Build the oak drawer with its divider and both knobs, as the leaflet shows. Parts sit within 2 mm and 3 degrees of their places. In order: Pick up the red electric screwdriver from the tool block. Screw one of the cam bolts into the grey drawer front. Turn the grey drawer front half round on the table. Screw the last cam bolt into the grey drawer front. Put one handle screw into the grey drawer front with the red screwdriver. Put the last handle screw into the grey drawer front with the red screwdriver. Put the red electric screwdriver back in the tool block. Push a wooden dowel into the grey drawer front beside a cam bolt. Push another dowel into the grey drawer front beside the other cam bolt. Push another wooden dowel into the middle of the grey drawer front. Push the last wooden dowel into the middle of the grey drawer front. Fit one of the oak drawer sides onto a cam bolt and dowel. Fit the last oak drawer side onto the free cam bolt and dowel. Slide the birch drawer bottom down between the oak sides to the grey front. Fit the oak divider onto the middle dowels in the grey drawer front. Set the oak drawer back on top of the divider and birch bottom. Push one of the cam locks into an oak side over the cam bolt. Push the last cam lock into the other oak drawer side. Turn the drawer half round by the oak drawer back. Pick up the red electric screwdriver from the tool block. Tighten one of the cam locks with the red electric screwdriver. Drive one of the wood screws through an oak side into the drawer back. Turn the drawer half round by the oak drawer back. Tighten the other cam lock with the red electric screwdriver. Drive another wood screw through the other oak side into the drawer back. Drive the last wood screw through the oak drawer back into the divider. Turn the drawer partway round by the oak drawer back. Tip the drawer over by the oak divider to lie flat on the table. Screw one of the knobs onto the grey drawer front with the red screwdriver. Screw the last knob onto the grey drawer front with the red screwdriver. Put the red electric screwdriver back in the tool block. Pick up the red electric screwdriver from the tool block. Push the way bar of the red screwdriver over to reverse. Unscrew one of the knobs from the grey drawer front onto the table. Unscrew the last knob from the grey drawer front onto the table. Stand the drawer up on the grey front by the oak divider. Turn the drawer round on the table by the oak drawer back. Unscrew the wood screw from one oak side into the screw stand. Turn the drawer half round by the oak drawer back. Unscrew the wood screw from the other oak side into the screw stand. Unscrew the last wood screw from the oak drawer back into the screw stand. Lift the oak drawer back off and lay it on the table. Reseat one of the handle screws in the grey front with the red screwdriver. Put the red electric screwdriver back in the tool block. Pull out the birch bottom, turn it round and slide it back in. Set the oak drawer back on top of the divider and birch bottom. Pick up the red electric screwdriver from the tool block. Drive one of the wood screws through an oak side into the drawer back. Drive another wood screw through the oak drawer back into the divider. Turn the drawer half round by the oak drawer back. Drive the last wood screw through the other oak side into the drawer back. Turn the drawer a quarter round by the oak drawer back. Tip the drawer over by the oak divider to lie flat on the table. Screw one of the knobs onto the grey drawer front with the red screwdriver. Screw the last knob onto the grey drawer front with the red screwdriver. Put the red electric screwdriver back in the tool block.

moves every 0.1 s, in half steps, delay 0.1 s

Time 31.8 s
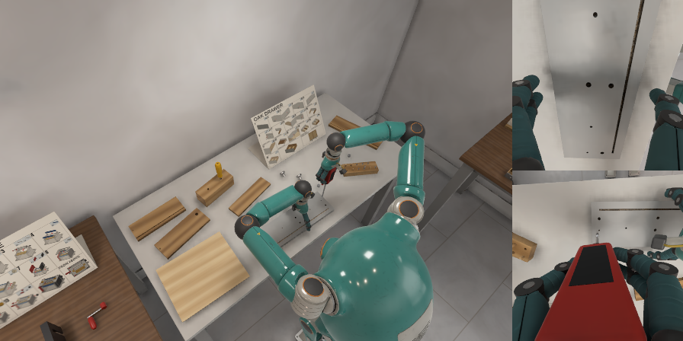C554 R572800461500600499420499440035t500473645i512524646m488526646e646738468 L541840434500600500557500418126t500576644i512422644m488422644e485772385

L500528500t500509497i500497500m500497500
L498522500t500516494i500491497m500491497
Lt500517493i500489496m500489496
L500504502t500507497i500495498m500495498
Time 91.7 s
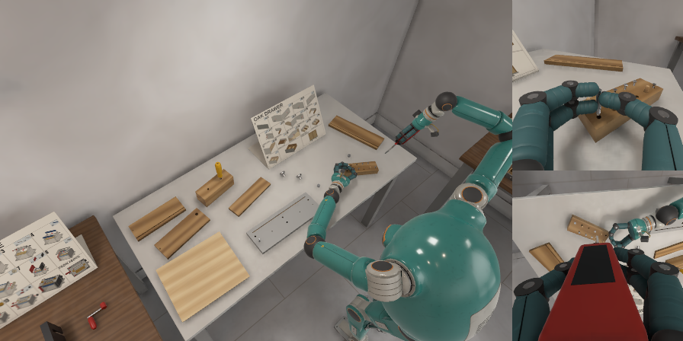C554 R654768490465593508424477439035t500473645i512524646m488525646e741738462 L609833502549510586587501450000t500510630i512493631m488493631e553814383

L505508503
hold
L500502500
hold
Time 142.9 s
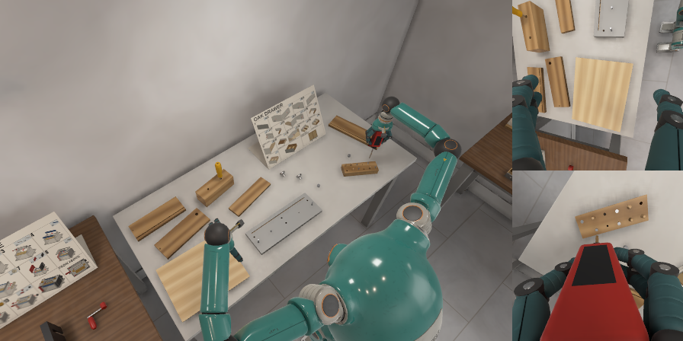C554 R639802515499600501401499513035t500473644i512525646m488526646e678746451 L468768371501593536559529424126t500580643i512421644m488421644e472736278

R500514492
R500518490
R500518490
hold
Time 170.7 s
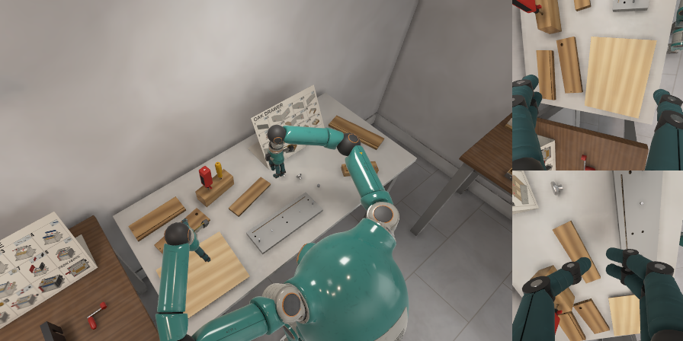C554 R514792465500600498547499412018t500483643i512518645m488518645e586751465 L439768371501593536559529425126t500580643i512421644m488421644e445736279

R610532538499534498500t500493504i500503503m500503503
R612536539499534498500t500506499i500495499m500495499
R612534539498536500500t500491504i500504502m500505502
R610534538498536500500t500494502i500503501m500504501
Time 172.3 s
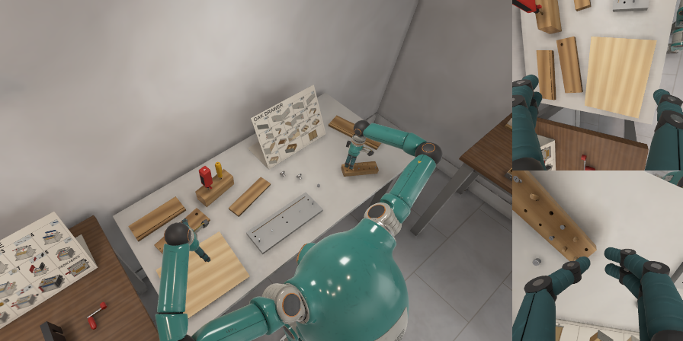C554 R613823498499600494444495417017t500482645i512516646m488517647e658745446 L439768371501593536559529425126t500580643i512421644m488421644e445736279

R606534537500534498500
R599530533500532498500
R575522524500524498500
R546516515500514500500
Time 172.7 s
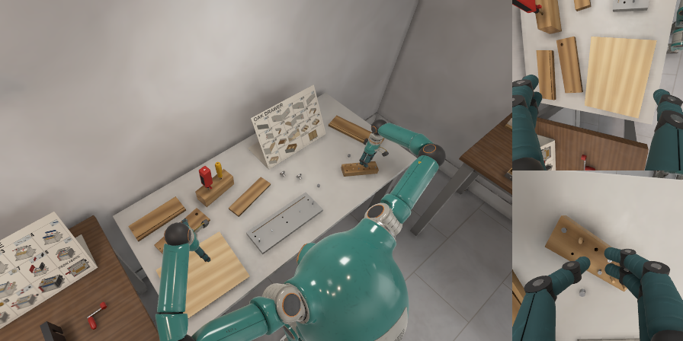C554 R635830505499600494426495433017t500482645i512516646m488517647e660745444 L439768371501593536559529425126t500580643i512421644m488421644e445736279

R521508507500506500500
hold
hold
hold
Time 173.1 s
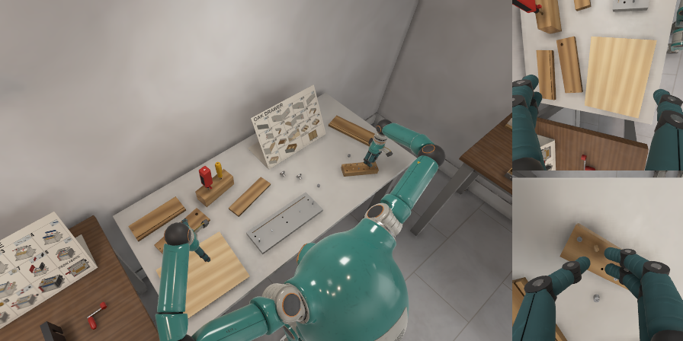C554 R639831507498600494423495437017t500482645i512516646m488517647e660746444 L439768371501593536559529425126t500580643i512421644m488421644e445736279

R498508501
R498516501
R500526502
R500532502499500498500
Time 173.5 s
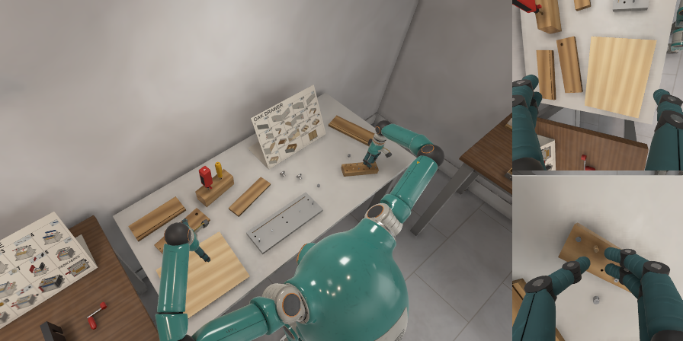C554 R639833507498600494423495437017t500482645i512516646m488517647e660746445 L439768371501593536559529425126t500580643i512421644m488421644e445736279

R500530500
R500524500
R500516500
R500510500
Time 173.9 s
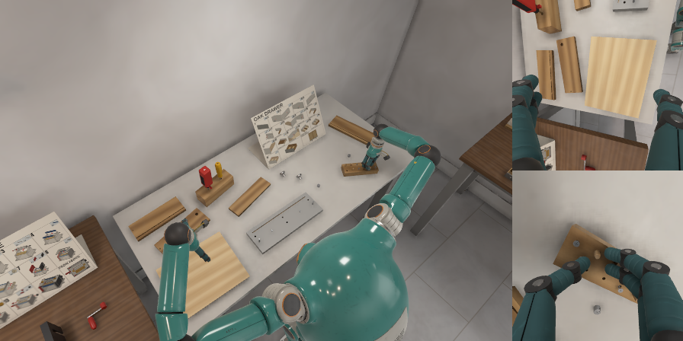C554 R639839507499600493423495437017t500482645i512516646m488517647e659749446 L439768371501593536559529425126t500580643i512421644m488421644e445736279

hold
hold
hold
R500502500
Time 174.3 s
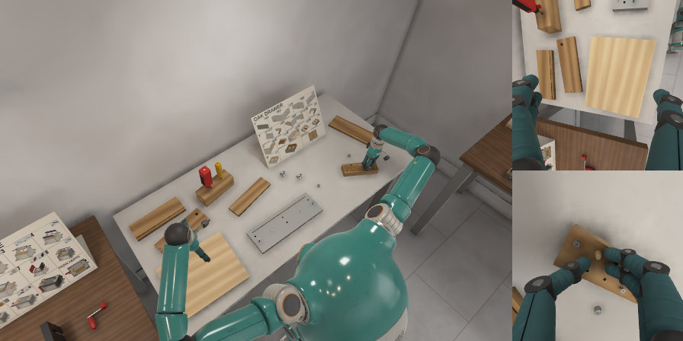C554 R639839507500600494423496437017t500483645i512516646m488517647e659750447 L439768371501593536559529425126t500580643i512421644m488421644e445736279

Rt500498501
R500500498
hold
Rt500498501
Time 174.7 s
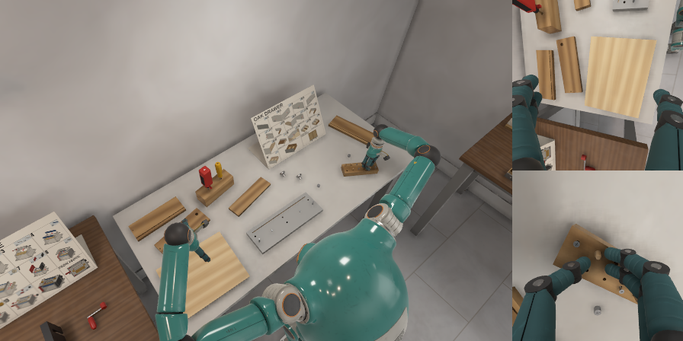C554 R639839507500600494423496437017t500482645i512516646m488517647e659750447 L439768371501593536559529425126t500580643i512421644m488421644e445736279

R500500500
hold
Rt500503500i500496500m500496500
Rt500505500m500495500
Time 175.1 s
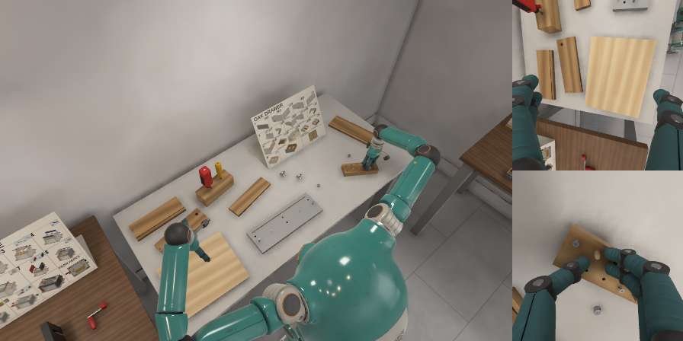C554 R639839507500600494423496437018t500482646i512516646m488517647e659750447 L439768371501593536559529425126t500580643i512421644m488421644e445736279

Rt500505500i500495500m500495500
Rt500505500i500495500m500495500
Rt500505500i500495500m500495500
Rt500505500i500495500m500495500
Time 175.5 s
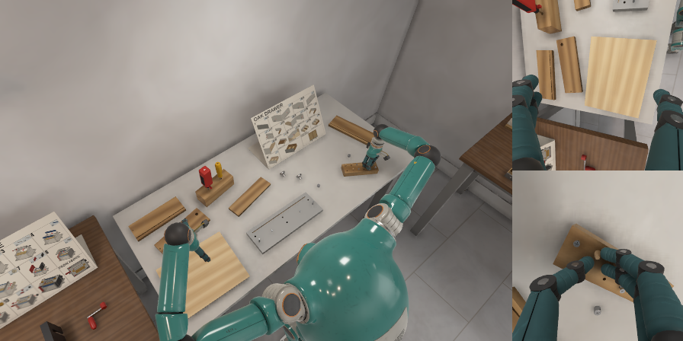C554 R639839507499600494423495437006t500488646i512511647m488511647e659750447 L439768371501593536559529425126t500580643i512421644m488421644e445736279

Rt500505500i500495500m500495500
Rt500501499i500499499m500499499
Rt500504498i500497498m500498499
R500502500t500505497i500496497m500498498
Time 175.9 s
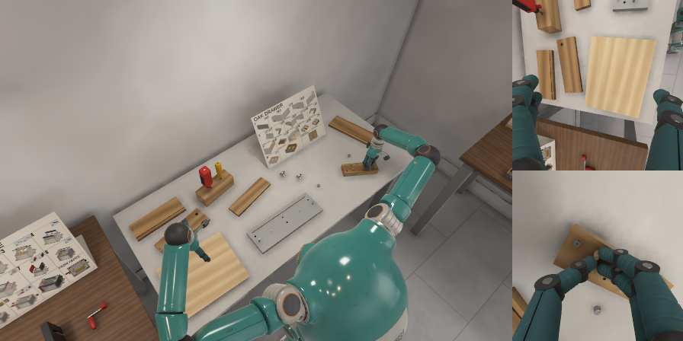C554 R639839507499600493423495437000t500490646i512509647m488506646e659750447 L439768371501593536559529425126t500580643i512421644m488421644e445736279

Ri500495498m500497499
Rt500503499m500499500
Rt500501500i500496499m500501501
hold
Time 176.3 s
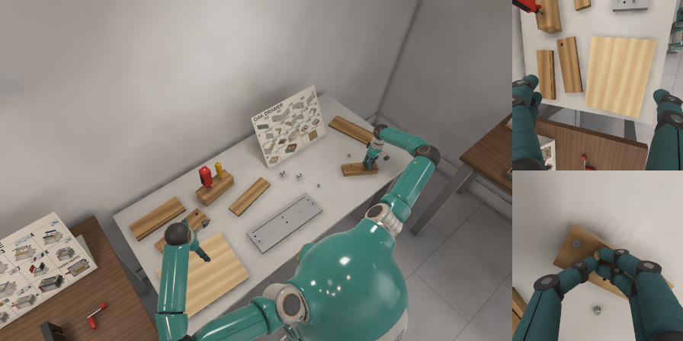C554 R639839507499600493423495437000t500492645i512509646m488505645e659750447 L439768371501593536559529425126t500580643i512421644m488421644e445736279

hold
Rt500502499
hold
hold
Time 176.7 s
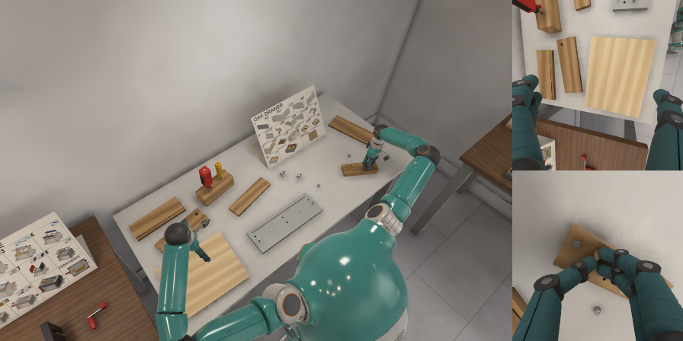C554 R639839507499600493423495437000t500491645i512509647m488506646e659750447 L439768371501593536559529425126t500580643i512421644m488421644e445736279

hold
hold
hold
R500490500
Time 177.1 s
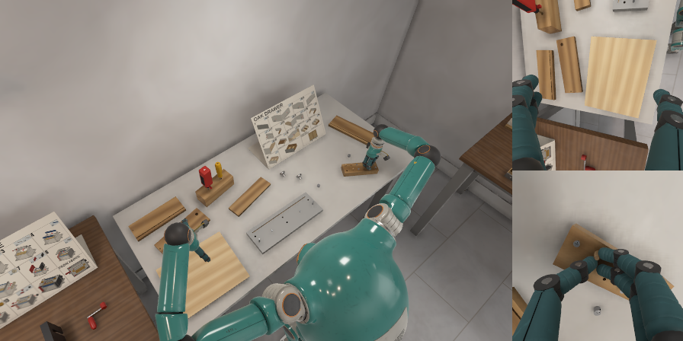C554 R639839507499600493423495437000t500491645i512509647m488506646e659750447 L439768371501593536559529425126t500580643i512421644m488421644e445736279

R500478500
R500458500
R494444499
R478442489
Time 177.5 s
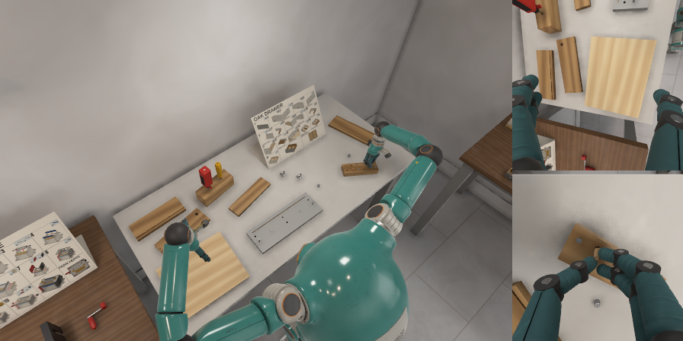C554 R639833507499600494423495437000t500491645i512509647m488506646e659748445 L439768371501593536559529425126t500580643i512421644m488421644e445736279

R456448475
R431454463
R409458452
R398466445500500500500
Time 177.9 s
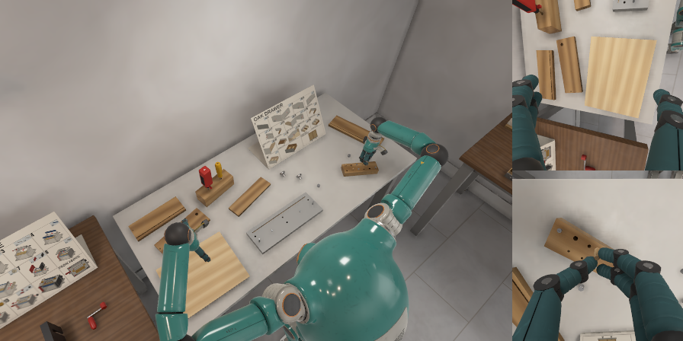C554 R630823502499600494423495437000t500491645i512509647m488506646e661743442 L439768371501593536559529425126t500580643i512421644m488421644e445736279

R396472443
R396482443500500502500
R394490442
R394500442
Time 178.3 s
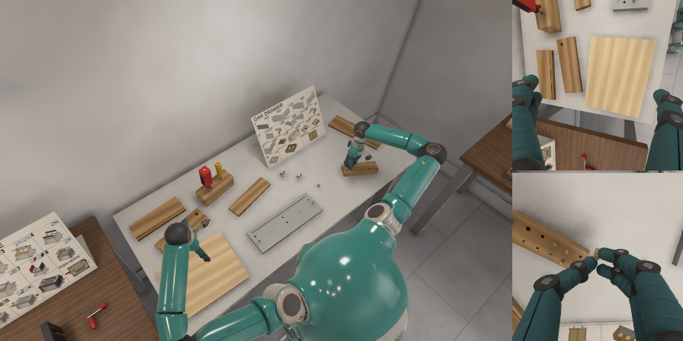C554 R608817490499600494423496436000t500491645i512509647m488506646e660742443 L439768371501593536559529425126t500580643i512421644m488421644e445736279

R394508442e464524539
R394516442
R396522445
R402534446500500500500
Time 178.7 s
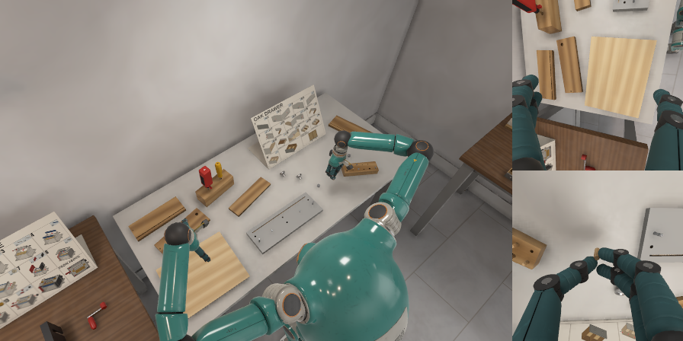C554 R585818478499600494423495436000t500491645i512509647m488506646e652747451 L439768371501593536559529425126t500580643i512421644m488421644e445735279

R406538447
R409540450e429540541
R414540453
R434530464501500502500
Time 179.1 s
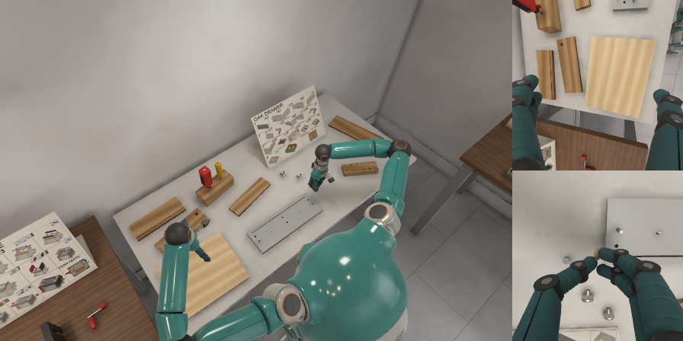C554 R565826466500600494423495436000t500491645i512509647m488506646e638757461 L439768371501593536559529425126t500580643i512421644m488421644e445736279

R458518478
R482510490
hold
hold
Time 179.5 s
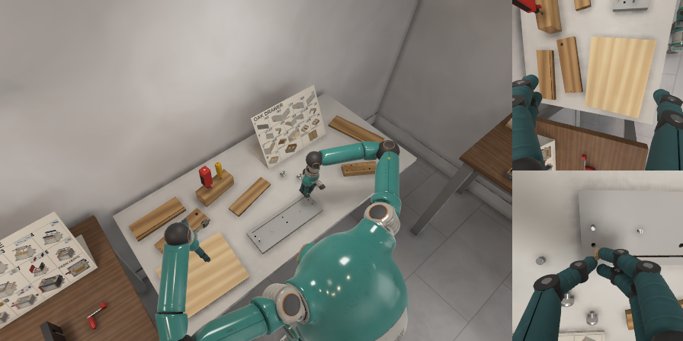C554 R554831461499600494423495436000t500491645i512509647m488506646e629762465 L439768371501593536559529425126t500580643i512421644m488421644e445736279

hold
R502512500500500498500
R501524502501500496500
R501530504499500494500
R503526505
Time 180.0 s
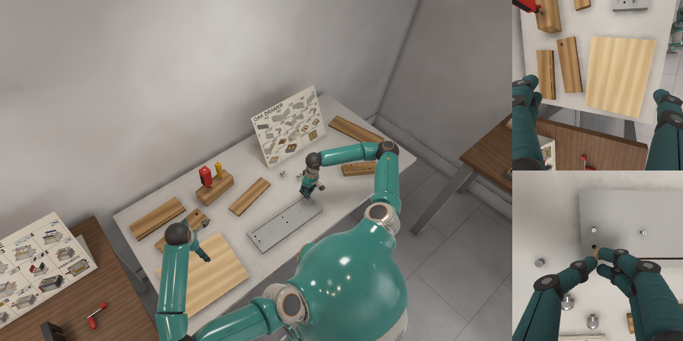C554 R555834461500600494423497436000t500491645i512509647m488506646e628764465 L439768371501593536559529425126t500580643i512421644m488421644e445736279

R501516502501500496500
R502506500
hold
hold
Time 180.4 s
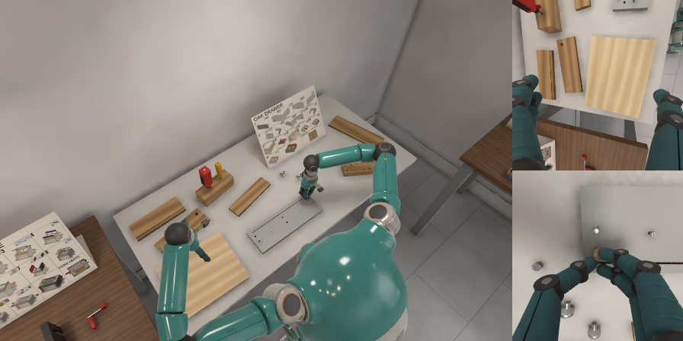C554 R555837462503600495423499436000t500491645i512509647m488506646e626766465 L439768371501593536559529425126t500580643i512421644m488421644e445736279

hold
R500502500
R498502501
R498504501
R500504502
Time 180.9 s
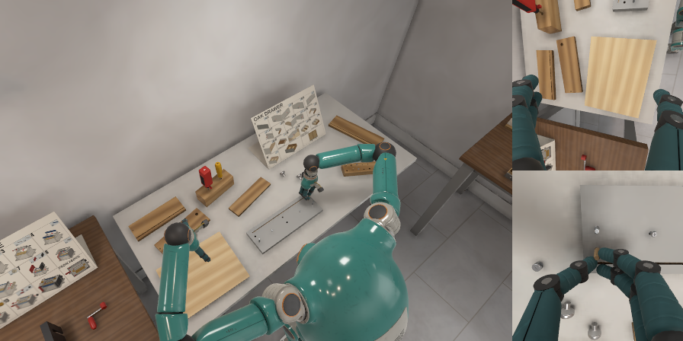C554 R555838462503600495423499437000t500491645i512509647m488506646e626766465 L439768371501593536559529425126t500580643i512421644m488421644e445736279

R500504500
R498504501
R498504501
R500504502
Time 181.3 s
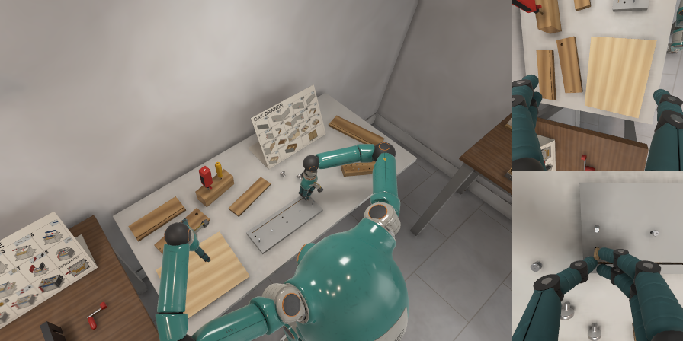C554 R555839462503600495423499437000t500491645i512509647m488506646e626766465 L439768371501593536559529425126t500580643i512421644m488421644e445736279

R500504500
R500504500
R500504500
R500506502
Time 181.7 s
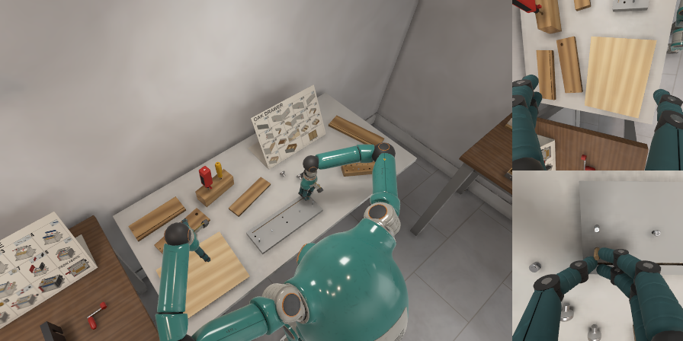C554 R555839462503600495423499437000t500491645i512509647m488506646e626767466 L439768371501593536559529425126t500580643i512421644m488421644e445736279

hold
R500504500
hold
hold
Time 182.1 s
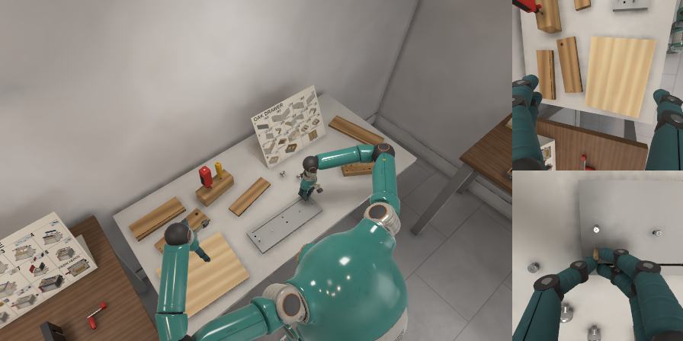C554 R555840462503600495423499437000t500491645i512509647m488506646e626767466 L439768371501593536559529425126t500580643i512421644m488421644e445736279

hold
Rt500501500i500498499
Rt500499500i500499500
Rt500498500i500502500m500502500
Rt500497500i500503500m500503500
Rt500496500i500504500m500505500
Rt500493500i500506500m500509500
hold
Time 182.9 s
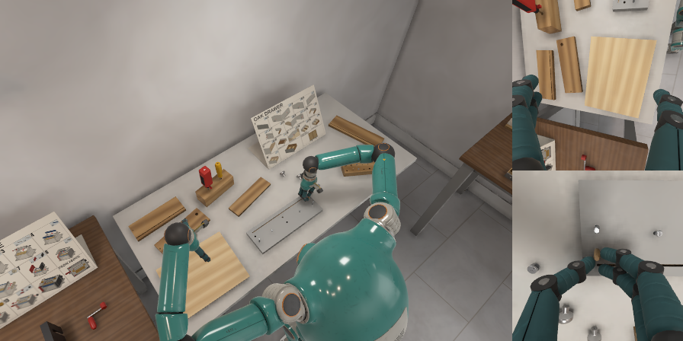C554 R555840462503600495423499437006t500488645i512512647m488509646e626767466 L439768371501593536559529425126t500580643i512421644m488421644e445736279

hold
Rm500503501
hold
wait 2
R500490500
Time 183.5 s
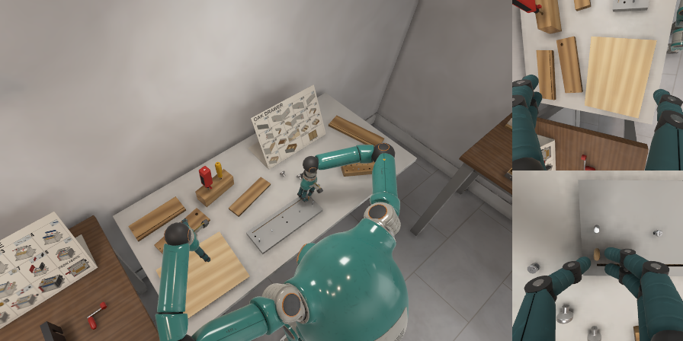C554 R555840462503600495423499437017t500483645i512516647m488517647e626767466 L439768371501593536559529425126t500580643i512421644m488421644e445736279

R500482500
R497478493503500503500
R493482484505500505500
R492490480507500504500
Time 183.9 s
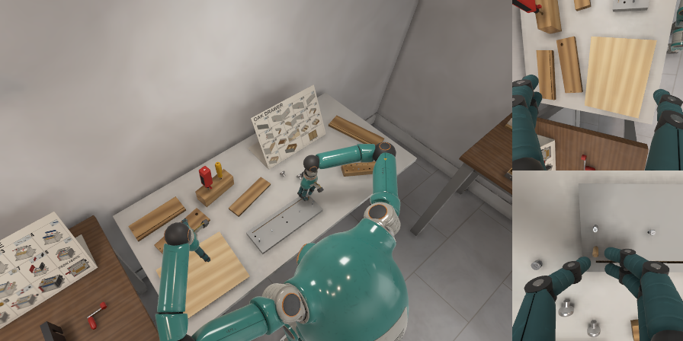C554 R554837461502600496423499436017t500483645i512516647m488517647e626766465 L439768371501593536559529425126t500580643i512421644m488421644e445736279

R492496480507500504500
R495498486
R499500496
hold
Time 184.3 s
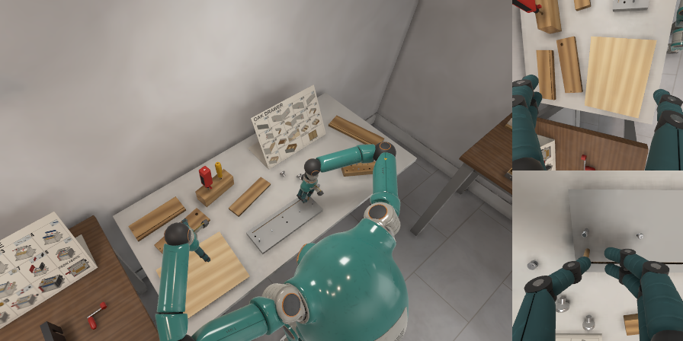C554 R553836458500600500423500436017t500483645i512516647m488517647e626765465 L439768371501593536559529425126t500580643i512421644m488421644e445736279

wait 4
R500502500
hold
hold
hold
R500502500
R500508500
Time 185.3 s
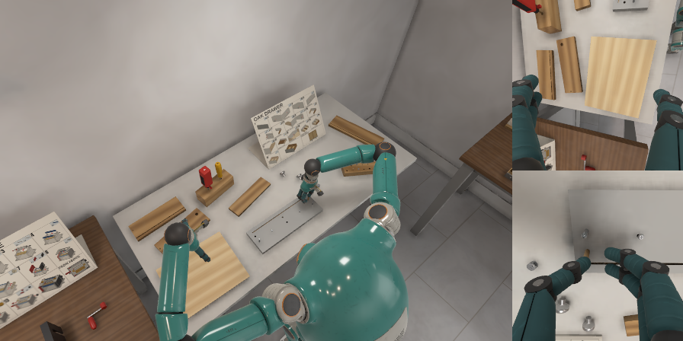C554 R553836458500600500423500436017t500483645i512516647m488517647e626766465 L439768371501593536559529425126t500580643i512421644m488421644e445736279

R500514500
R500514500
R500516500t500500501
R500520500t500499501
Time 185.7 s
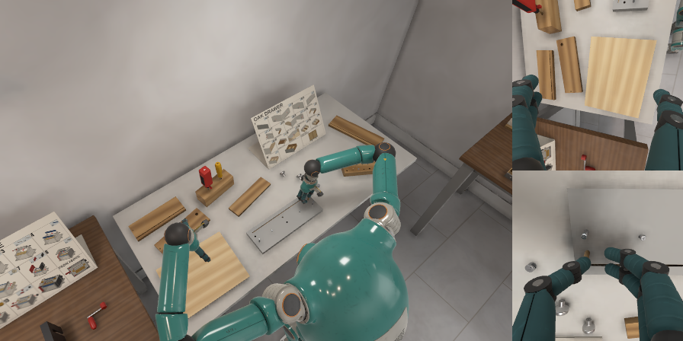C554 R553838458500600500423500437016t500483645i512516647m488517647e626766465 L439768371501593536559529425126t500580643i512421644m488421644e445736279

R500522500
R498524500t500498502
R499524498
R499526498
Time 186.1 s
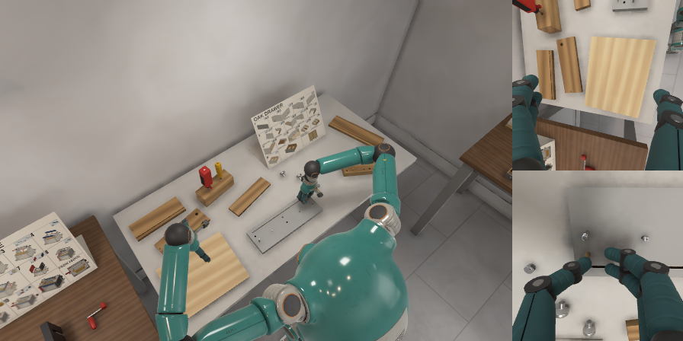C554 R553839458500600501423501437016t500484644i512516647m488517647e626767465 L440768371501593536559529425126t500580643i512421644m488421644e445736279

hold
Rt500497503
hold
Rt500496503
hold
R499518498t500496504
R498508500t500495504
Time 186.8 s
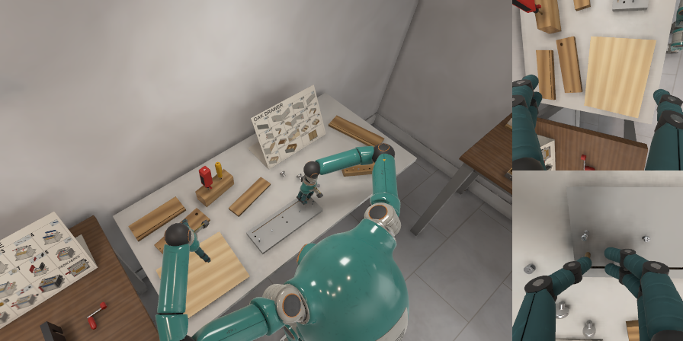C554 R553840458501600501423501437016t500484644i512516647m488517647e625768466 L440768371501593536559529425126t500580643i512421644m488421644e445736279

R501488502
R508464508t500495502
R522442520t500498500
R544436533498500501500t500502498
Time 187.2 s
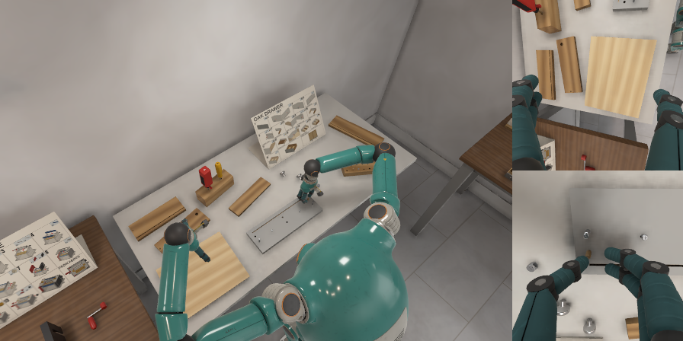C554 R554836459500600500423500436020t500480648i512516647m488517647e627766465 L439768371501593536559529425126t500580643i512421644m488421644e445736279

R563444546
R576456555498500500500t500502498
R582464560496500499500
R582472562
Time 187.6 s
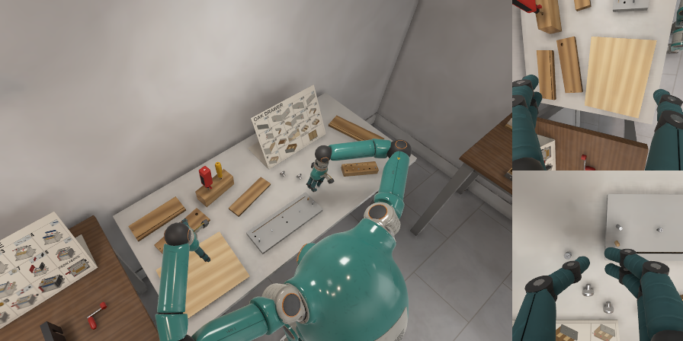C554 R566824468499600499423499436018t500481646i512517647m488517647e640756460 L439768371501593537559529425126t500580643i512421644m488421644e445736279

R584480563498500500500
R586492561498500500500
R588502564496500499500
R586514563
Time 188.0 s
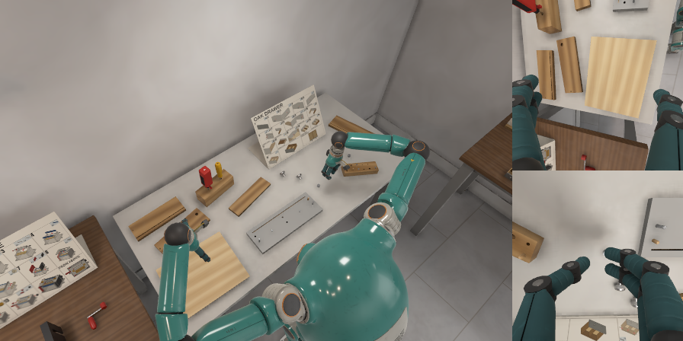C554 R584819481499600497423497437018t500482645i512517647m488517647e651749452 L439768371501593537559529425126t500580643i512421644m488421644e445736279

R586524563498500500500
R586534563498500500500
R582540560498500500500
R576542555498500500500
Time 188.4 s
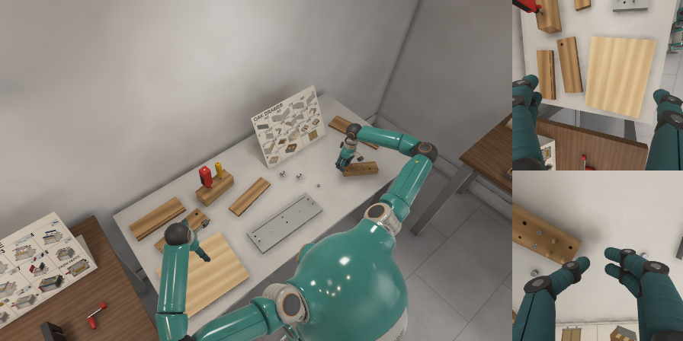C554 R601822493499600495423496437018t500482645i512517647m488517647e656748448 L439768371501593536559529425126t500580643i512421644m488421644e445736279

R558534542
R539524528500500500500
R521512515
hold
